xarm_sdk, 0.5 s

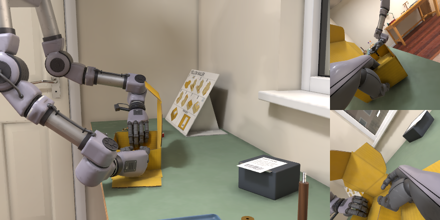R 374 -78 868, 5 100 -3, 99 -6 -12, 8, tips 17 30 124, 22 63 125, 5 43 72, -11 41 65, -27 38 59. L 366 150 829, 0 -24 -97, 2 97 -24, 4, tips 15 -40 122, 21 -58 124, 5 -59 123, -12 -61 120, -32 -64 109. Base. Camera 366 -1242 1180, 8 98 -16, 100 -9 -1
right.set_servo_cartesian([373.8, -78.3, 867.9, -104.3, -82.6, 11.2])
right.set_gripper_position(69)
right.move_thumb(17.4, 30.4, 123.9)
right.move_index(21.9, 63.3, 124.9)
right.move_middle(5.0, 43.3, 72.5)
right.move_ring(-11.4, 40.6, 64.7)
right.move_little(-27.1, 37.8, 58.7)
left.set_servo_cartesian([366.1, 149.7, 829.0, -165.9, 0.1, 179.0])
left.set_gripper_position(34)
left.move_thumb(14.5, -40.1, 121.8)
left.move_index(21.5, -58.4, 124.0)
left.move_middle(5.0, -59.4, 123.3)
left.move_ring(-12.1, -61.5, 120.3)
left.move_little(-31.6, -63.9, 109.0)
base.move(0.0, 0.0, 0.0)

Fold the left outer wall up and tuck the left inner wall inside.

right.set_servo_cartesian([377.8, -92.0, 883.8, -78.3, -73.0, -14.3])
right.set_gripper_position(127)
right.move_thumb(14.8, 26.7, 124.5)
right.move_index(22.1, 67.2, 125.2)
right.move_middle(5.0, 43.3, 74.5)
right.move_ring(-11.4, 39.6, 65.7)
right.move_little(-27.1, 37.8, 59.3)
left.set_servo_cartesian([365.6, 147.8, 829.0, -165.7, 0.1, 179.0])
left.set_gripper_position(0)
left.move_thumb(19.5, -69.4, 106.8)
left.move_index(20.5, -40.7, 116.2)
left.move_middle(5.0, -50.3, 120.3)
left.move_ring(-12.1, -59.1, 120.3)
left.move_little(-31.7, -63.5, 108.9)
base.move(0.1, 0.0, 0.0)
